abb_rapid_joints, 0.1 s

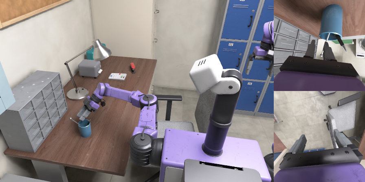R joints 152 20 39 56 93 139 145, 518 -246 1183, 0 0 -100, 0 100 0, 94. L joints 90 -3 -82 71 61 -80 103, 397 673 849, -54 54 -65, -71 -71 0, 29. Torso joints 610. Camera -494 156 1670, 82 16 -55, 20 -98 0
T_ROB_R: MoveAbsJ [152.3,20.1,38.9,56.4,92.8,139.2,145.1], vmax, fine, tool0;
T_ROB_R: g_MoveTo 94.0;
T_ROB_L: MoveAbsJ [90.3,-2.5,-82.5,71.3,60.9,-80.2,102.6], vmax, fine, tool0;
T_ROB_L: g_MoveTo 29.5;
Set_torso [610.1];

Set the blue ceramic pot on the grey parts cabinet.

T_ROB_L: MoveAbsJ [89.8,-2.5,-82.2,71.2,61.0,-79.8,102.7], vmax, fine, tool0;
